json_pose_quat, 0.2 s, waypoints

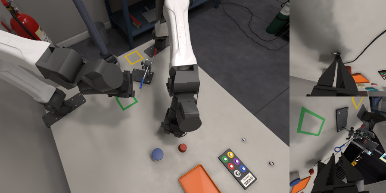R 241 -37 144, 7 71 -70, -57 60 56, 20. L 444 22 18, 20 -31 -93, 86 52 1, 7. Camera 526 -152 584, -40 26 -88, 63 77 -6
{"right": {"position": [0.241, -0.037, 0.144], "rotation": [0.145, -0.264, 0.883, 0.360], "gripper": 0.020}, "left": {"position": [0.444, 0.022, 0.018], "rotation": [0.166, 0.484, 0.855, -0.087], "gripper": 0.007}}

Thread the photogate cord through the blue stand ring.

{"right": {"position": [0.242, -0.034, 0.142], "rotation": [0.143, -0.258, 0.885, 0.361]}, "left": {"position": [0.435, 0.023, 0.042], "rotation": [0.167, 0.485, 0.854, -0.087], "gripper": 0.000}}
